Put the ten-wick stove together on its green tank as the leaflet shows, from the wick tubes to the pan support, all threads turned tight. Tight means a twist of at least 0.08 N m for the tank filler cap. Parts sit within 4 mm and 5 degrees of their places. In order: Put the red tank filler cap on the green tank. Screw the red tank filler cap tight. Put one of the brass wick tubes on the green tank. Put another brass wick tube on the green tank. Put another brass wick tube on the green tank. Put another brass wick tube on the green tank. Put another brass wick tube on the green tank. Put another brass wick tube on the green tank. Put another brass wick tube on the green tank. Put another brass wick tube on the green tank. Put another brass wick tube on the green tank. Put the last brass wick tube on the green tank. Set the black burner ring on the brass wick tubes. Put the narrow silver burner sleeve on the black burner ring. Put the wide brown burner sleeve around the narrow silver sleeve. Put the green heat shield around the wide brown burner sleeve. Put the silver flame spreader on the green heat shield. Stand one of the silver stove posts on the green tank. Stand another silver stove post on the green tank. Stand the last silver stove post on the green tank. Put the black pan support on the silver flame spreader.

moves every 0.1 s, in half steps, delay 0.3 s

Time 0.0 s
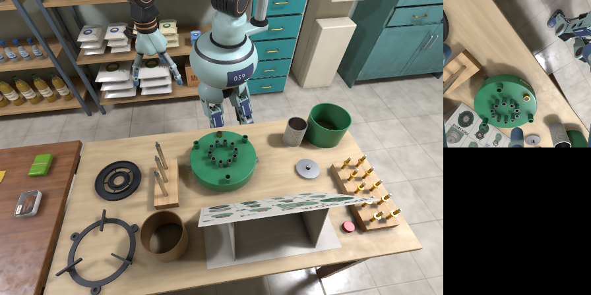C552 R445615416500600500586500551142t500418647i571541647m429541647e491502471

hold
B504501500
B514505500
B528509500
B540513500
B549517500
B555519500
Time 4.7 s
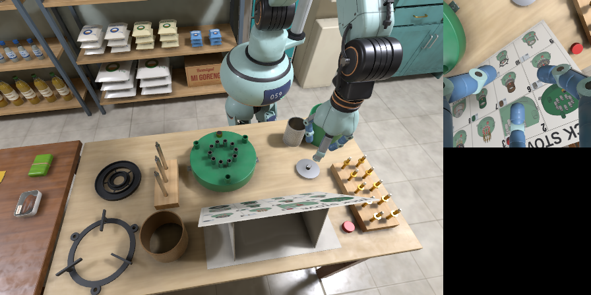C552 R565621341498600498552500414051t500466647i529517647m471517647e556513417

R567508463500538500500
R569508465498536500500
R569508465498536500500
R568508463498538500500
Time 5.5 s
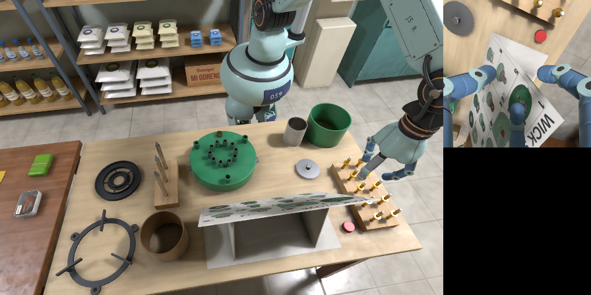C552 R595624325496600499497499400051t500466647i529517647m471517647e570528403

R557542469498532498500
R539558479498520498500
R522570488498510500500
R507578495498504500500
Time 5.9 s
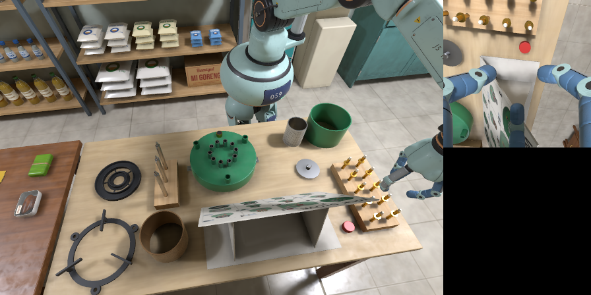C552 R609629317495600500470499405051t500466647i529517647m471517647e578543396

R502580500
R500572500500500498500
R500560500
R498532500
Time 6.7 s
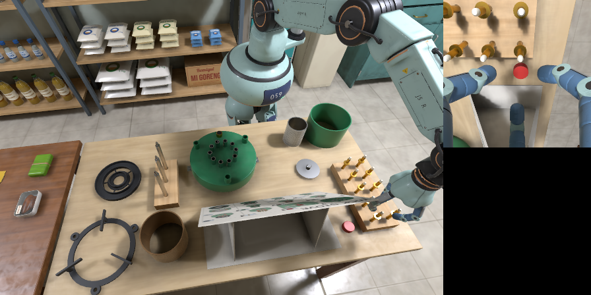C552 R613655315495600500463498407051t500466647i529517647m471517647e583561389

R486512492498490500500t500504499i495497499m505497499
R473526487496484503500t500501500i499500500m501500500
R467540486496486503500t500504499i496497499m504498499
R469548485498490500500t500500501i501501500m499501500
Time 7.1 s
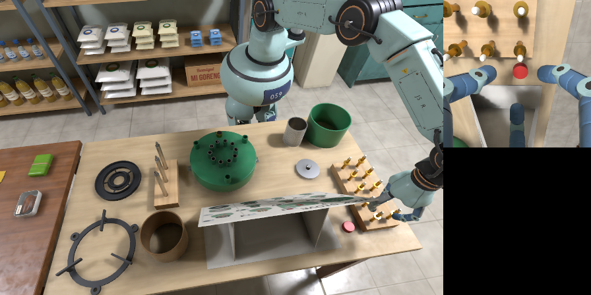C552 R613655315496600500464498407050t500467647i528516647m471517647e583561389

R474554489
R478558492
R483558497498500500500t500499500
R486560501
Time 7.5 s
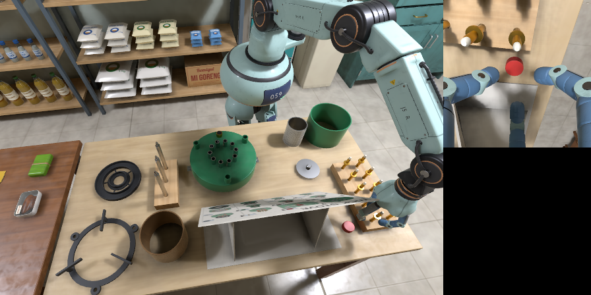C552 R606665312495600498473496404045t500469647i526515646m474516646e581564387

R486558503
R486552501
R490544502
R494530503
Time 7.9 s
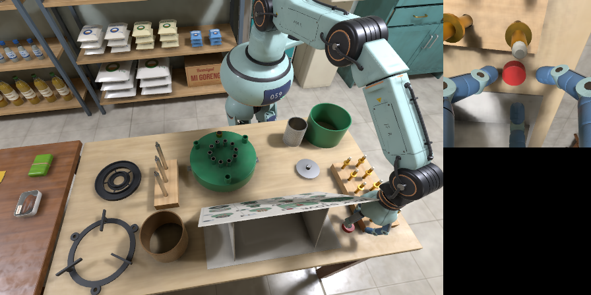C552 R602677311494600497473496404047t500468647i527516646m473516646e580572385

R498514500
R498506500
hold
R500500500
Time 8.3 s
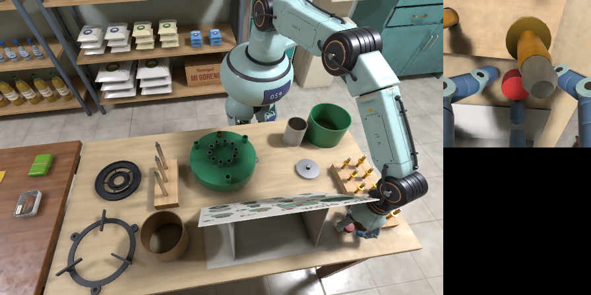C552 R601686311495600497473496404048t500468647i527516646m473516646e579577383

Rt500506500i497498501m503498501
R498500500
Rt500506500i496497500m504497500
R498500502t500506500i495497500m505497500
Rt500506500i495497500m505497500
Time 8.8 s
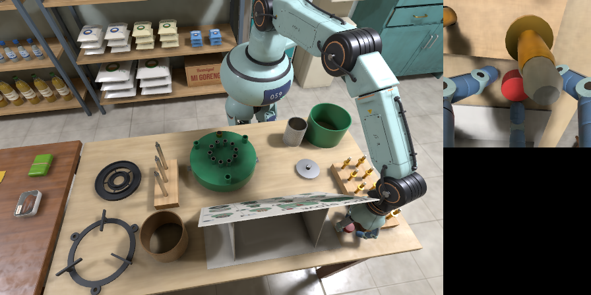C552 R600686311495600497473495404046t500469647i527516647m473516646e579578383

R500500500t500506500i495497500m505497500
Rt500503500i497498500m505497500
Rt500508496i489494495m510494495
Rt500516492i479488489m520489489
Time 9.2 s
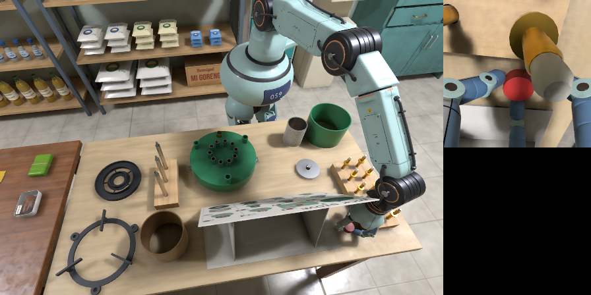C552 R600686312495600497473496404032t500478647i522512647m478513647e579577383

Rt500522488i472484482m527485482
R500498500t500521489m526486484
R504480499
R508460499m525486485
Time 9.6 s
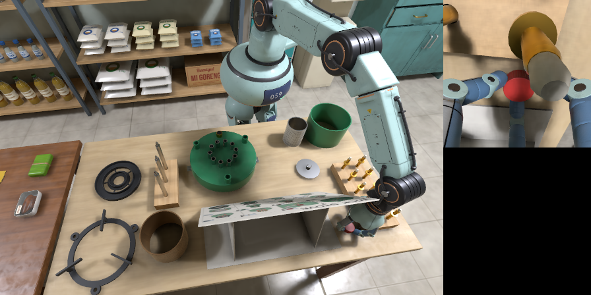C552 R600686312495600497473495404028t500480646i520512647m481511647e579577383

R514438497
R520420498
R525410506
R529412513
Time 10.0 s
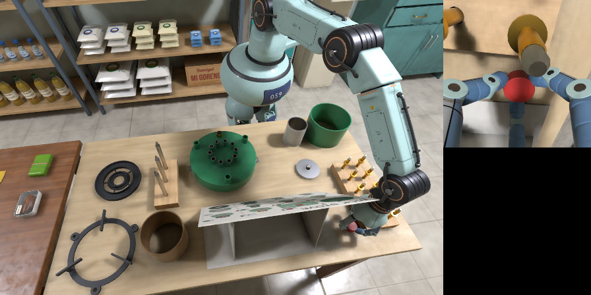C552 R601682311495600497473495404027t500481646i520512647m481511646e579574384

R527420524
R521430537502496500500
R510440557502492500500
R500446575502488500500
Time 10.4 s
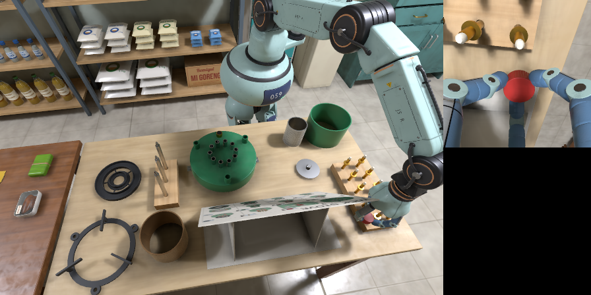C552 R606664312495600496473495404027t500480646i520512647m481510646e581563387

R484456588500480500500i473483483m525488485
R471468595502472500500
R458480595502466500500
R448490593502462502500
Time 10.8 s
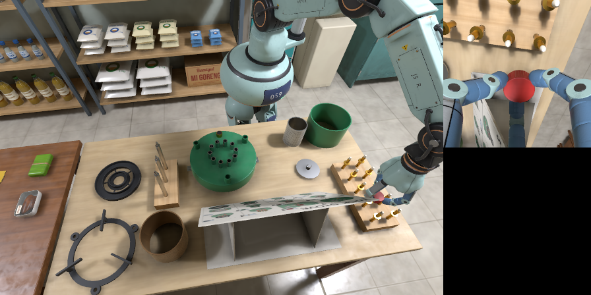C552 R609650324495600496479495402027t500480646i520512647m481510646e581544396

R434498585502462502500
R424502575502462500500
R415502566502460500500
R411500557502462502500
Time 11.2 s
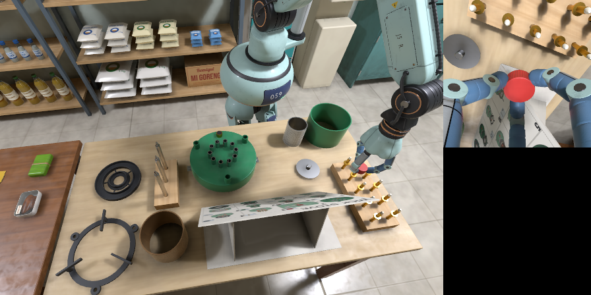C552 R600645345496600495503495400027t500480646i520511647m481511646e575525408

R406502552502462502500
R405502548502462500500
R405502546502462500500
R404502544502460502500
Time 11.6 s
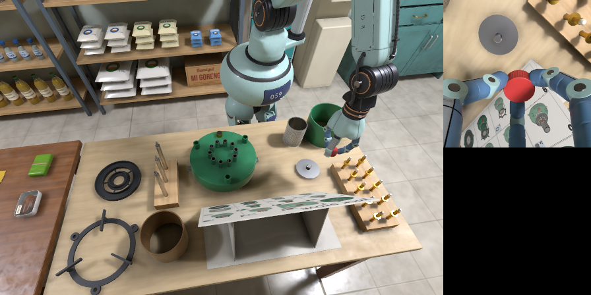C552 R582645360498600495532496405027t500480646i520511647m481511646e566515416

R404504544502460502500
R404504544502458502500
R404504542500458502500
R401504538500456502500
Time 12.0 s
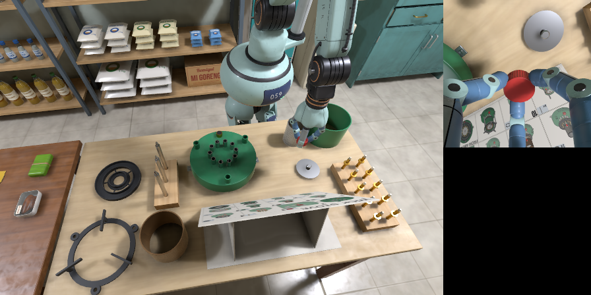C552 R561646370500600495558496419027t500480646i520511647m481511646e556510421

R401506534502454502500
R400508531502454502500
R398510529500456502500
R400512529500456502500
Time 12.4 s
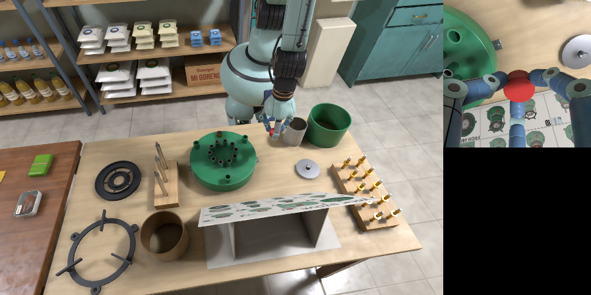C552 R540646379501600496581497442027t500480646i520511647m481511646e546507424

R398514533500456502500
R405518534500462502500
R417522537502468502500
R430528537502476502500
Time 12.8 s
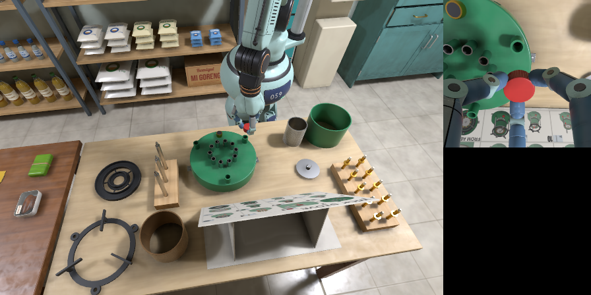C552 R518648386503600497596497472027t500480646i520511647m481511646e534508424

R449538532500484502500
R466546527500490502500
R482546515500494502500
R495538505t501520490i472484482m525488486
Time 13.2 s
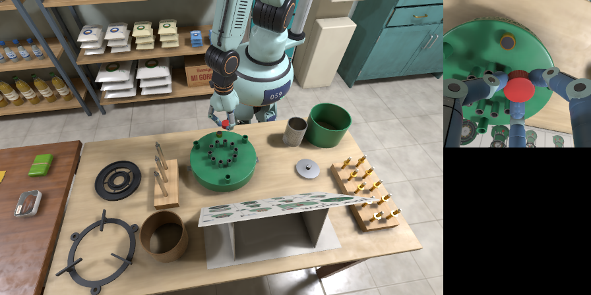C552 R499653395503600498600497496027t500480646i520511647m481511646e522511423

R500522500
hold
hold
R500500500
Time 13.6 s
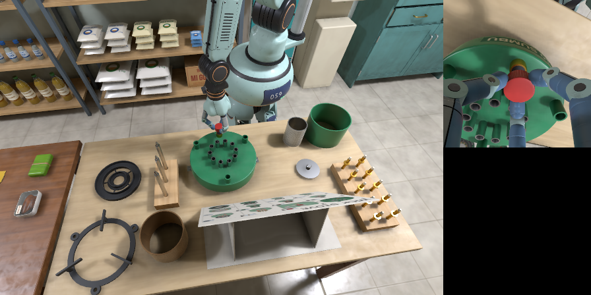C552 R495662399503600498600497501027t500480646i520511647m481511646e514517418

hold
R500506500
R500510500
R500512500
R500510500
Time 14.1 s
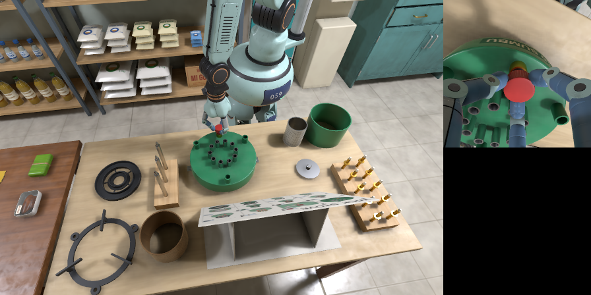C552 R495663399503600498600497501027t500480646i520511647m482511646e514518418

R500506500
hold
hold
hold
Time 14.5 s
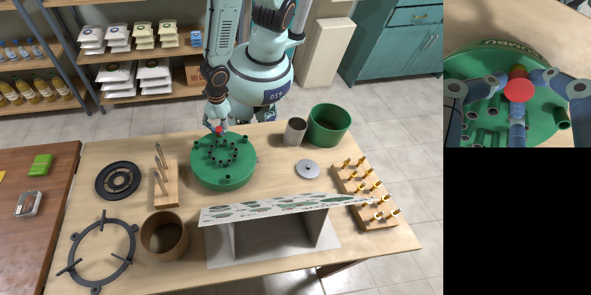C552 R495666399503600498600497501027t500480646i520511647m482511646e513520416

R500502500
R500506500
R500508500
R500510500498500502500
R500512500
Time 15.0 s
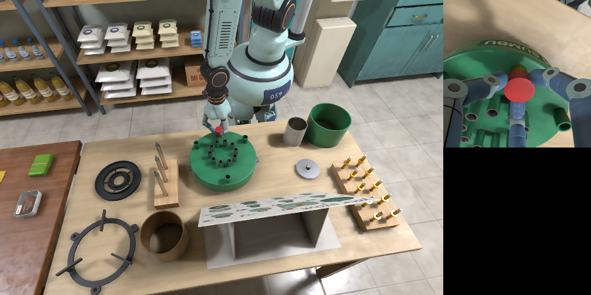C552 R495666399503600498600497501027t500480646i520511647m482511646e513520416

R500512500500500500500
R500510498
R500510498
R500500500
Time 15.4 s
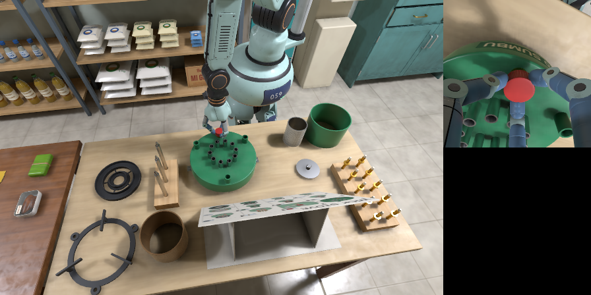C552 R495669399502600498600498501027t500480646i520511647m482511646e512522414

hold
hold
hold
hold
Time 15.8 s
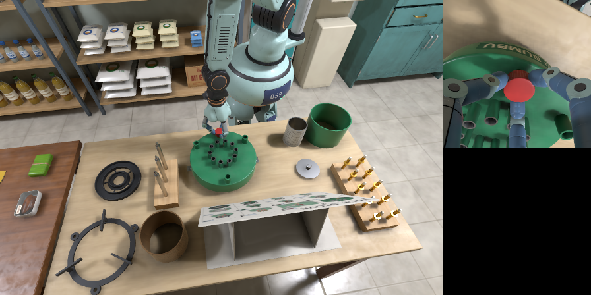C552 R494669399502600498600498501027t500481646i520511646m481511646e511522414

R500500498t501520490i472485482m524487486
Rt501511495i483491492m514493494
Rt500501500i498499500m502499500
R500500498500502500500t500498500i501501500m498501500
Rt500496500i503501500m497502500
R500502500500494500500t500493499i504502499m495503499
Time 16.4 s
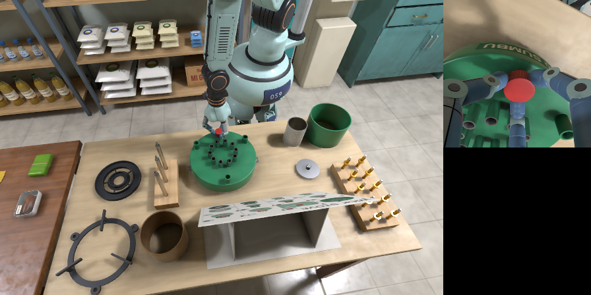C552 R494669399502600498600498501027t500480646i520511646m481511646e511522414

R502502500500480502500t500493500i504502500
R502500500502472502500t500496500i502502500m497501500
R504500499502470502500i500501500
R502500502502476502500i499500500
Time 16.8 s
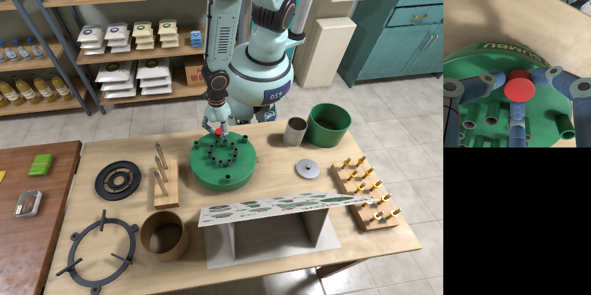C552 R494669399502600498600498502035t500476646i524513647m478513646e511522414

R500500502500488502500
R500500500
hold
hold
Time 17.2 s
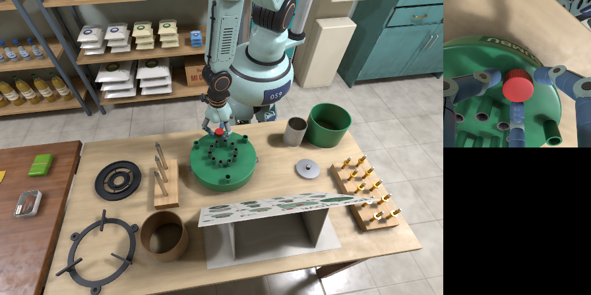C552 R495669399501600500597499522041t500472646i525515647m475514646e512522413

Rt500504500i496498500m504498500
hold
R500500500502502500500t500504500i496497500m504498500
Rt500504500i496497500m504498500
Ri498499500m504498500
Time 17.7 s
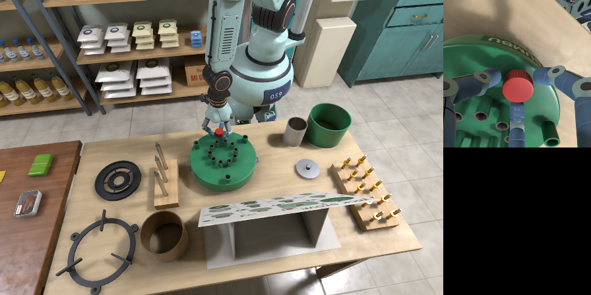C552 R495669399500600500597500524039t500473646i524514647m476514646e512522413

R500500500500508500500t500499500i500500499m504498500
R500500500500548500500t500506497i489494495m509495496
R500502500500588500500t500513494i481489490m516490491
R500502500500606500500t500516493i479488489m519488489
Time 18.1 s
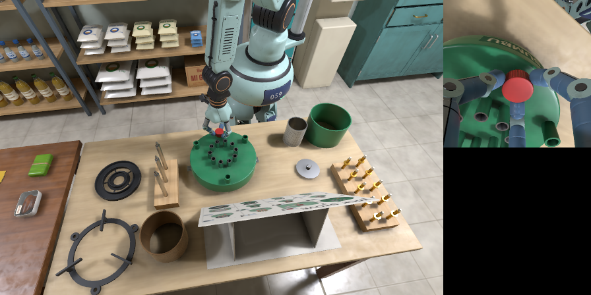C552 R495669399500600500597500523031t500477646i521512647m480512647e512522413

R500500500500610502500t500517492i477487487m520487487
R500500500500612502500t500519491i476486486m522486486
R500500500500608500500t500520491i475485485m523485485
R500500500500610500500t500520490
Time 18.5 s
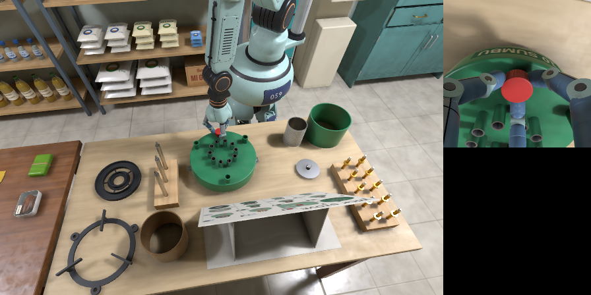C552 R495670399500600500595500469028t500478646i519511646m482511646e512522413

R500500500500610500500
R500500500500610500500
R500500500500612500500
R500498500500610500500
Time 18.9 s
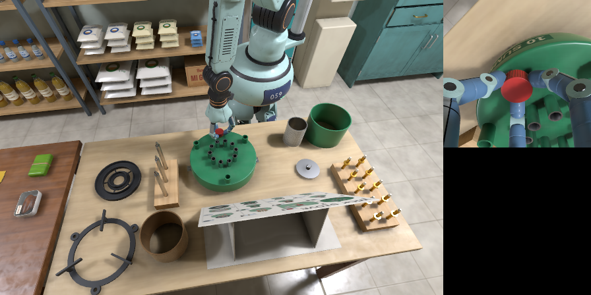C552 R495670399500600500541500409027t500478646i519511646m482511646e512523413

R500500500500608500500
R502500500500608500500
R502498500500610500500
R502500500500608500500
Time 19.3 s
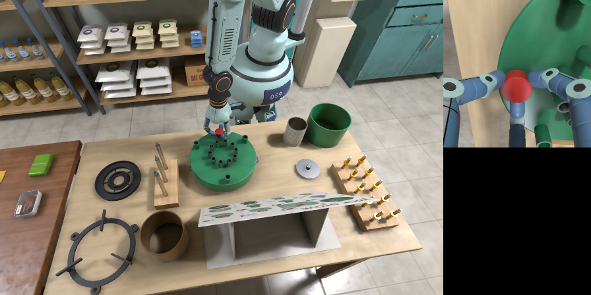C552 R495670399500600500459500409027t500478646i518511646m482511646e512523413

R502500500500610500500
R502498498500610500500
R502500498500608500500i477484486m524484485
R500500498500610500500
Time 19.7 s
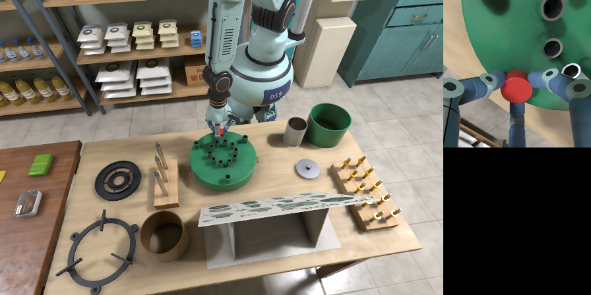C552 R495670399500600500405500468027t500478645i518511646m482511646e512523413

R500498498500610500500
R502500498500612500500
R502500498500610500500
R500498498500610500500
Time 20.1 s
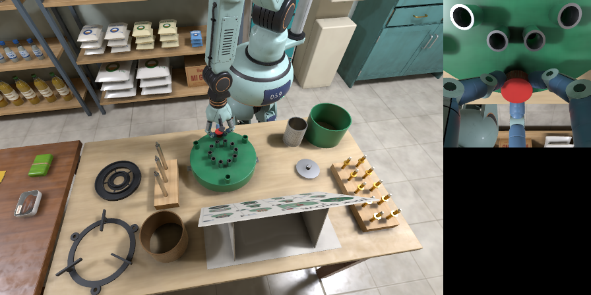C552 R495670399500600500412500547027t500478645i518511646m482511646e512523413

R500500498500610500500
R500500498500610500500
R500498498500608500500
R500500498502610500500
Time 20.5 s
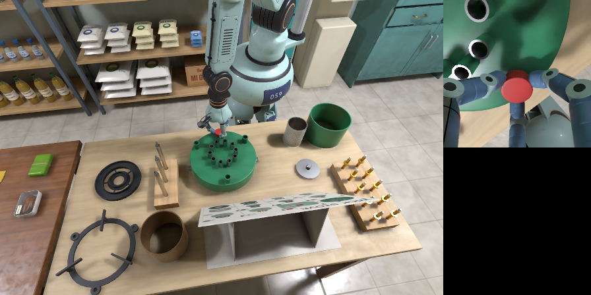C552 R495670399500600500476500597027t500478645i518511646m482511646e512523413

R500500498502602500500
R500498498500564500500
hold
Ri477483485m523484484
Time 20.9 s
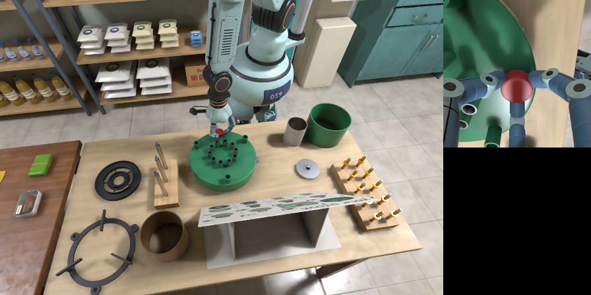C552 R495670399501600500556500583027t500478645i519511646m482511646e512523413

hold
Rt500515493i482487490m518487489
Rt500505498i493496497m506495497
R498498498500502500500t500499500i501501500m499501500
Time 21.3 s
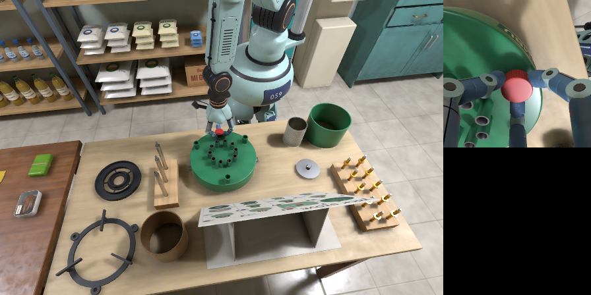C552 R495670399501600500577500564027t500478645i519511646m482511646e512523413

R498494498t500497500i502502500m497502500
R500490498500490500500i502501500
R500490500500450500500
R500494502500412500500t500501500
R500496500500392500500t500501500
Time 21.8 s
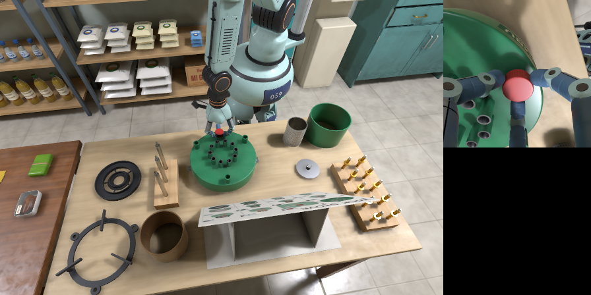C552 R495669399501600500577500564033t500476646i522513647m479513646e512523413

R500498500500388500500
R500500500500390500500
R500500500500390500500
R500500500500386498500
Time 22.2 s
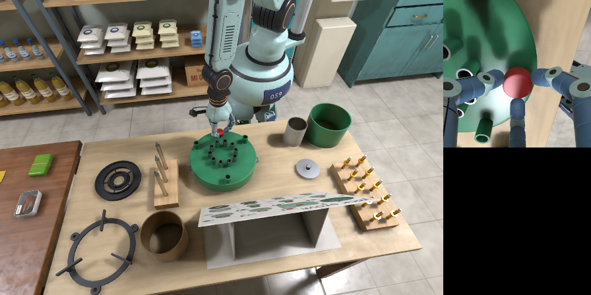C552 R495668399500600501521499598034t500476645i522513647m479513646e513521414

R500500500500386498500
R500500500498386500500
R500500500498390500500
R500500500500388500500
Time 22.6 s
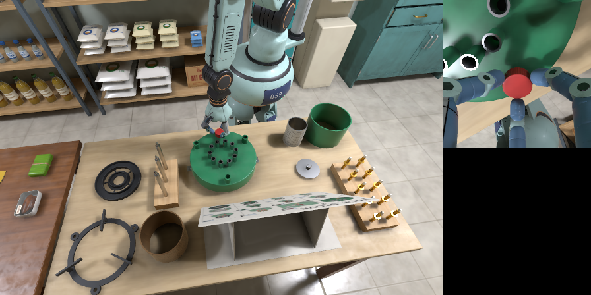C552 R495668399500600501441499581034t500476645i522513647m479513646e513521414

R500500500500390500500
R500500500500388498500
R500500500500388498500
R500500500500386500500
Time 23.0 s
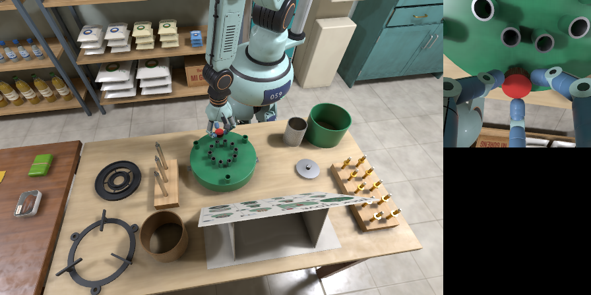C552 R495668399499600500400499510034t500476646i522513647m479513646e513521414

R500500500500390500500
R500504500500388500500
R500506500500396500500
R500508500500436500500
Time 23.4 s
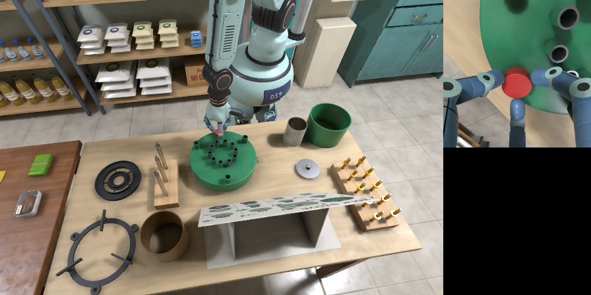C552 R495668399500600500427500432034t500476646i522513647m479513646e513521414

R500510500500478500500
R500508500
R500504500500500500500
hold
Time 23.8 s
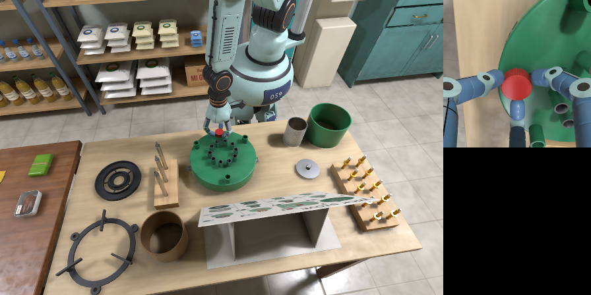C552 R495669399500600500478500402034t500475646i522513647m479513646e513522413

hold
Rt500498501i496498500m503498501
hold
R500500500500502500500i496497500m503497500
R500500500500510500500t500503499i496497498m504497498
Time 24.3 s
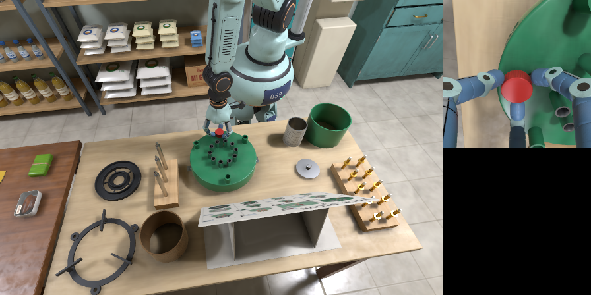C552 R495670399500600500479500402034t500475646i522513646m479513646e512523413

R500500500500544500500t500512496i486492493m514492493
R500500500500580500500t500519492i476487486m523486486
R500500500500596500500t500519491i474486484m526485484
R500500500500598500500m525485484
